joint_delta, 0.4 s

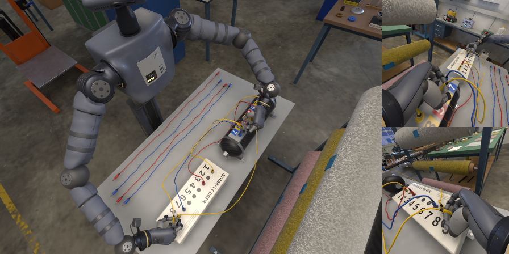R joints 24 56 -37 59 131 -62 -38, 495 -370 86, -22 72 -66, 95 30 1, 1, tips 15 35 105, 19 56 108, 7 45 63, -10 44 56, -22 42 50. L joints 57 48 -75 82 130 -53 -19, 505 117 186, -51 -56 -65, -74 67 -1, 0, tips 18 -35 106, 18 -56 109, 7 -45 63, -10 -43 56, -22 -42 51. Torso joints 819. Base. Camera 661 -359 978, -38 37 -85, 78 63 -8

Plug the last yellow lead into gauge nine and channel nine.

R505495501486502490496499t502506498i502492496m500500500r500499500l501500500 L500499500496500498498499t502484491i504516488m500500501r500500500l500500500 B500500500
